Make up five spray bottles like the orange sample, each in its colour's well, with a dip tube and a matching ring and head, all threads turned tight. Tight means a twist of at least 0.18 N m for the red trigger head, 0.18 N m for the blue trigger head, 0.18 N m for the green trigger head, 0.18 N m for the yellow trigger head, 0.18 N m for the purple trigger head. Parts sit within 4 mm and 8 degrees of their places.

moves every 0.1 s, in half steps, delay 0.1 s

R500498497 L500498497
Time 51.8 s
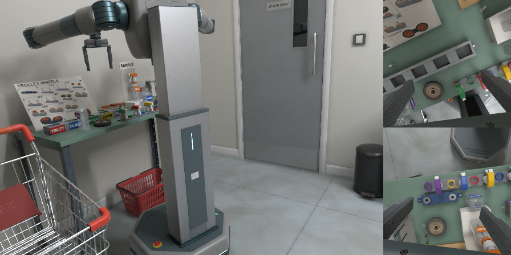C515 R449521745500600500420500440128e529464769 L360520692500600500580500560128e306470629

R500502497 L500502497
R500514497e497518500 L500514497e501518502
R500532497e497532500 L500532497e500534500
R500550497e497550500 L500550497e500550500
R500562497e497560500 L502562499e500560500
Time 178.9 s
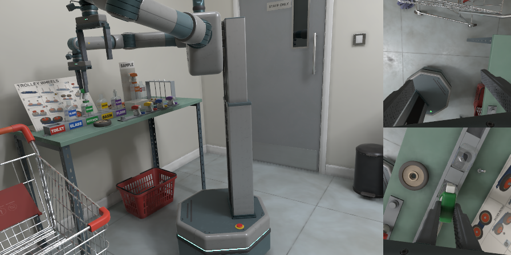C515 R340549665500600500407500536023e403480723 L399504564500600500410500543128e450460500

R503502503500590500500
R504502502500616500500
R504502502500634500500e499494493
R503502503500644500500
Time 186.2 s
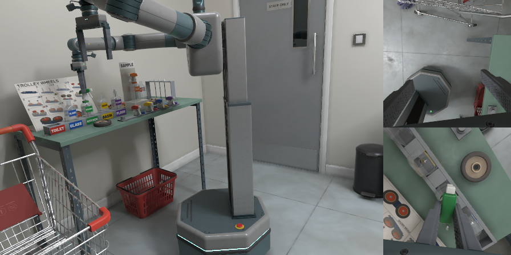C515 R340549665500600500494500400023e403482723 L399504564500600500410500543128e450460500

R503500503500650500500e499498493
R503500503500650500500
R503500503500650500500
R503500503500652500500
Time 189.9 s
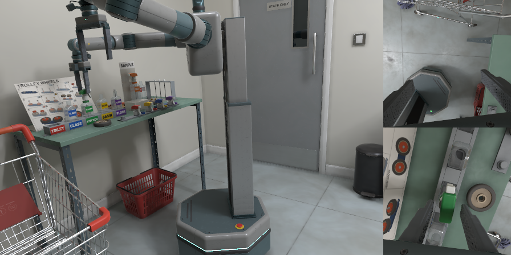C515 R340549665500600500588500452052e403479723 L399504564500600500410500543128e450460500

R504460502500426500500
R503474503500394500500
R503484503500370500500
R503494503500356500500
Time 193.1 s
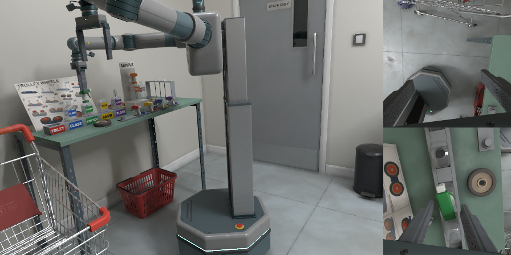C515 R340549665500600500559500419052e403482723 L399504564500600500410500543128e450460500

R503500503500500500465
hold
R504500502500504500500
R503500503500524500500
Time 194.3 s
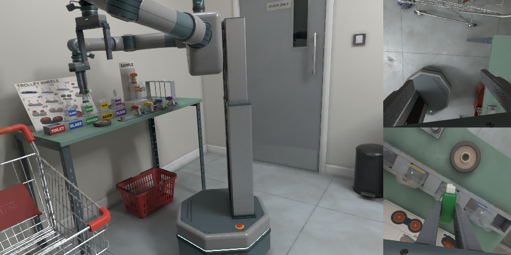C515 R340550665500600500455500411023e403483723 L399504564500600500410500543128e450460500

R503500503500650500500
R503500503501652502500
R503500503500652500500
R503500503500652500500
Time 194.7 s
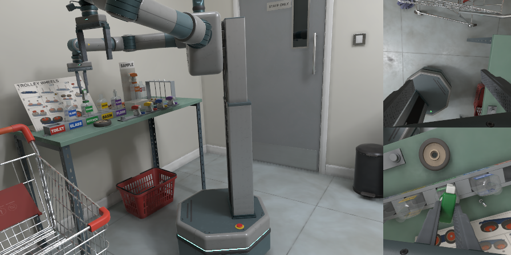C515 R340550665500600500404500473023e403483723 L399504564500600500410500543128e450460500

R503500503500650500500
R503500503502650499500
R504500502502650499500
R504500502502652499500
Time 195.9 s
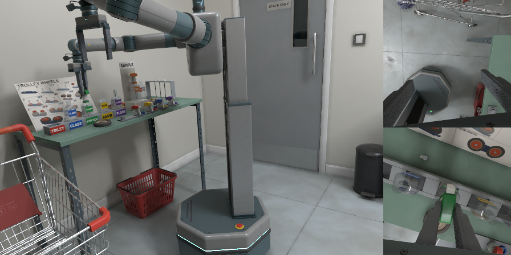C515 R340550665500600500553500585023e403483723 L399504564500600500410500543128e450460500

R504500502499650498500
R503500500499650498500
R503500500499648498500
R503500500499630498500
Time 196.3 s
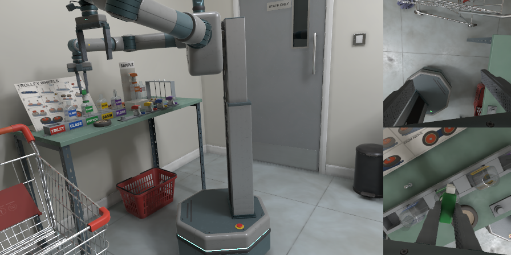C515 R340551665500600500600500508023e403483723 L399504564500600500410500543128e450460500

R503500500500606500500
R504500502500568500500
hold
R503500503497514500500
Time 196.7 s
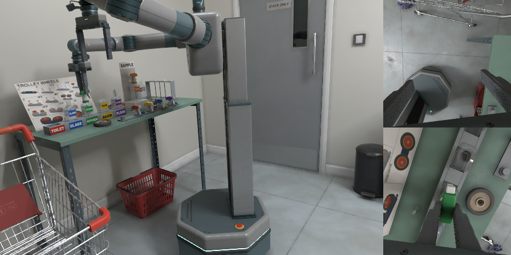C515 R340551665500600501589500454023e403483723 L399504564500600500410500543128e450460500

hold
hold
hold
R503500500500500500529
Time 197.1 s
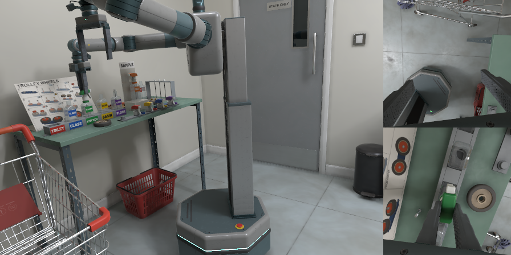C515 R340551665500600500587500451023e403484723 L399504564500600500410500543128e450460500

hold
hold
hold
R503486503498496501500
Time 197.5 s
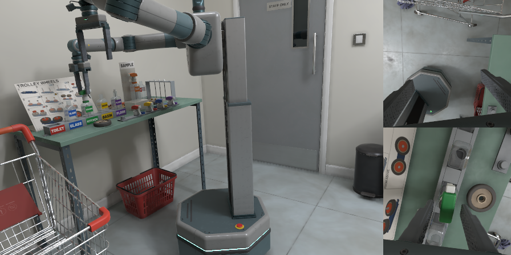C515 R340551665500600501587500451052e403484723 L399504564500600500410500543128e450460500

R503464503498488501500
R503452503500468500500
R503452503500442500500
R504466502500410500500
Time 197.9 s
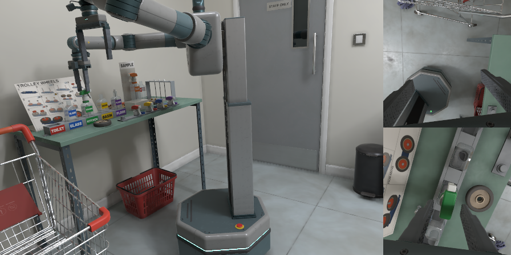C515 R340546665500600500591500459052e403482723 L399504564500600500410500543128e450460500

R503480503500382500500
R503490503500362500500
R503496503500350500500
R503498500500346500500
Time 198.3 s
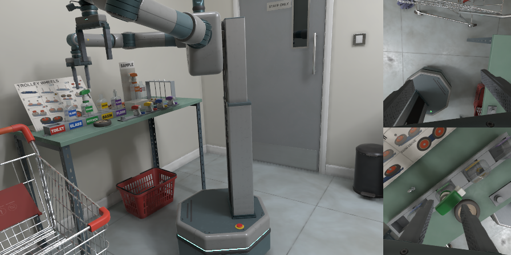C515 R340543665500600500595500532052e403479723 L399504564500600500410500543128e450460500

R503498500500344500500
R504498502500344500500
R503498503500344500500
R503498503500344500500
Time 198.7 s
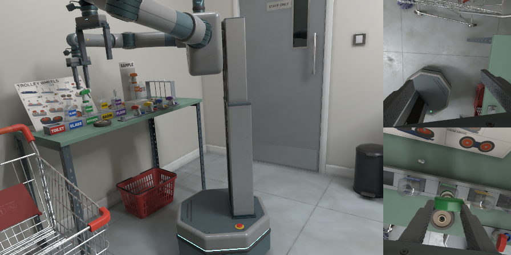C515 R340543665500600500537500593052e403479723 L399504564500600500410500543128e450460500

R503498503500344500500
R503498503500344500500
R503498503499344498500
R503498503499344498500
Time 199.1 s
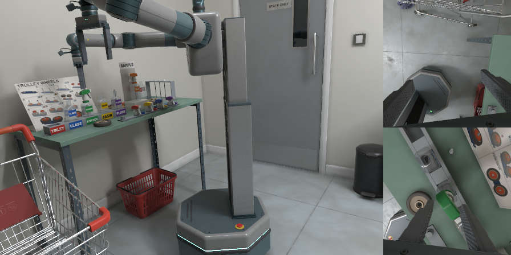C515 R340543665500600501463499593052e403479723 L399504564500600500410500543128e450460500

R504498502497344500500
R503498500498344501500
R504498502498344501500
R503498503500344500500
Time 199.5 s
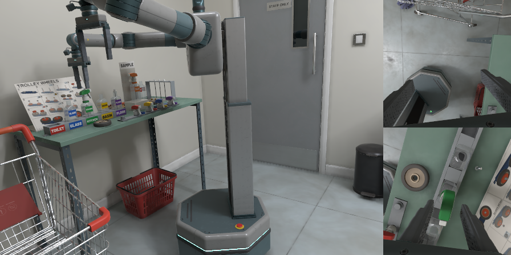C515 R340543665500600500403500522052e403480723 L399504564500600500410500543128e450460500

R503498503500344500500
R501498502500344500500
R503498500500344500500
R504498502500344500500
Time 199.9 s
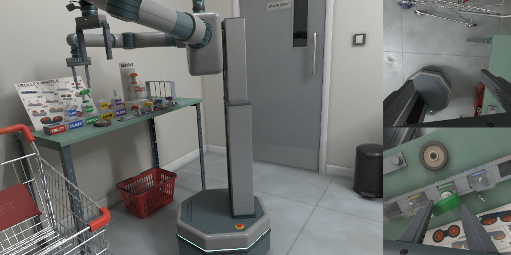C515 R340543665500600500420500440052e403480723 L399504564500600500410500543128e450460500

R503498503500344500500
R503498503500344500500
R503498503500344500500
R504502502500354500500
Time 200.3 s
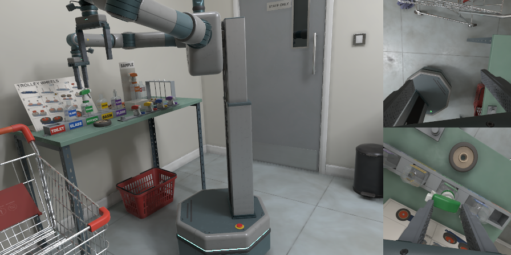C515 R340543665500600500493500400052e403480723 L399504564500600500410500543128e450460500

R504510502500370500500
R503526503500396500500
R503544503500428500500
R503546503500456500500
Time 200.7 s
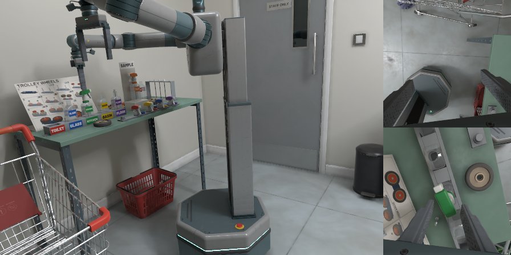C515 R340546665500600500549500413052e403480723 L399504564500600500410500543128e450460500

R501532502
R501514502498492501460
R504502502498498501460
R504500502498500501460
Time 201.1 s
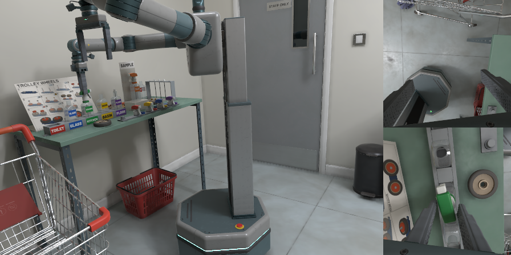C515 R340551665500600500561500421027e403484723 L399504564500600500410500543128e450460500

hold
hold
hold
R503500503500526500500
R503500503500554500500
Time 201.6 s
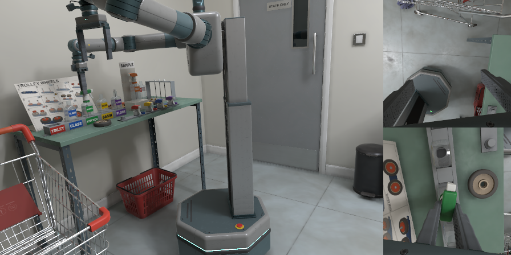C515 R340551665500600500561500420023e403484723 L399504564500600500410500543128e450460500

R503500503500592500500
R504500502500620500500
R504500502500640500500
R504500502500646500500
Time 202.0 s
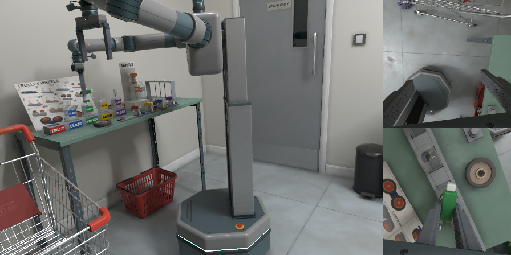C515 R340551665500600500524500403023e403484723 L399504564500600500410500543128e450460500

R503500503499650498500
R503500503499650498500
R503500503500652500500
R504500502500652500500
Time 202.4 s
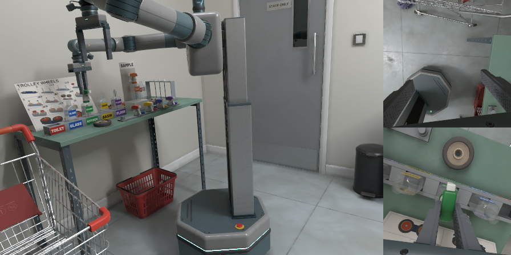C515 R340551665500600500446500416023e403484723 L399504564500600500410500543128e450460500

R504500502500652500500
R504500502500648500500
R501500502500632500500
R501500502500612500500
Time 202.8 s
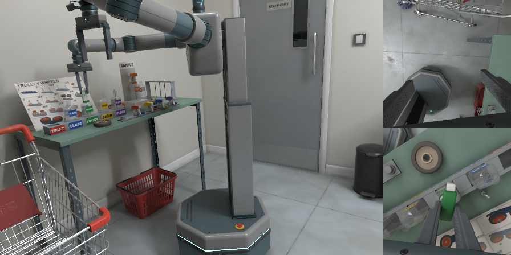C515 R340551665500600500401500484023e403485723 L399504564500600500410500543128e450460500

R503500503500584500500
R504500502500560500500
R503500503500544500500
R503500503500538500500
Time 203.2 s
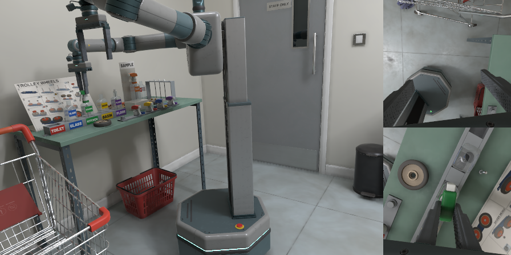C515 R340551665500600500408500539023e403485723 L399504564500600500410500543128e450460500

R503500503500536500500
R504500502500534500500
R504500502500534500500
R504500502500534500500
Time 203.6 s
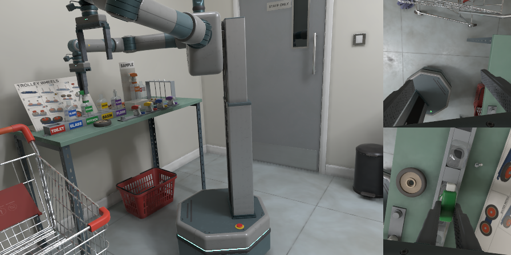C515 R340551665500600500417500556023e403485723 L399504564500600500410500543128e450460500

R503500503500530500500
R503500503500522500500
R503498503500494500500
R503498503500486500500
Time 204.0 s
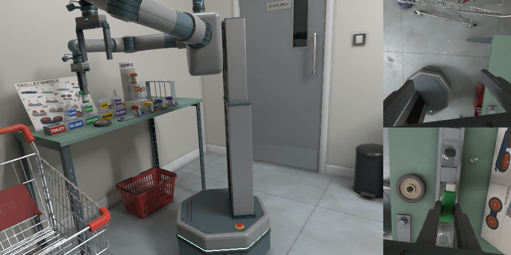C515 R340551665500600500426500567023e403485723 L399504564500600500410500543128e450460500

hold
hold
hold
R503498500
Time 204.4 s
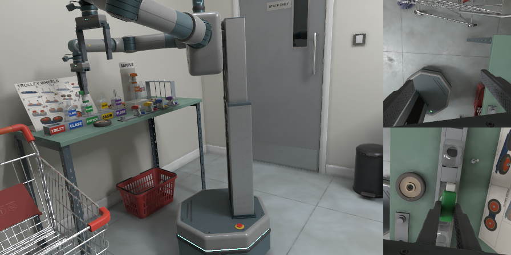C515 R340551665500600500422500562023e403485723 L399504564500600500410500543128e450460500

R503498500500500500521
hold
hold
hold
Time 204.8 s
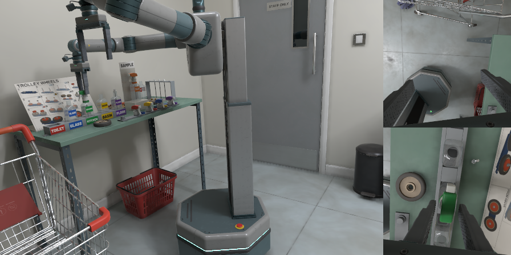C515 R340551665500600500422500562044e403485723 L399504564500600500410500543128e450460500

R503490503
R503476503
R504460505
R505446509
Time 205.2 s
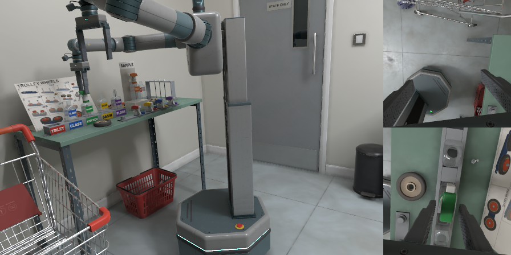C515 R340549665500600500422500562044e403484723 L399504564500600500410500543128e450460500

R507442533
R511448569
R515460609
R518472641
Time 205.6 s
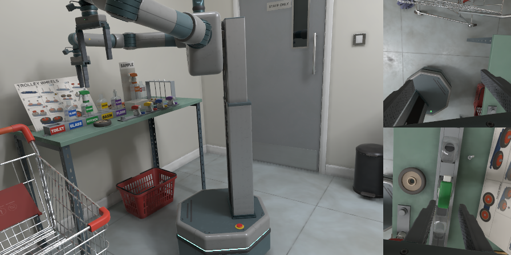C515 R341541673500600500422499562044e405479731 L399504563500600500410500543128e450460500

R519480658500500500497
R523488665
R524492667
R527494667
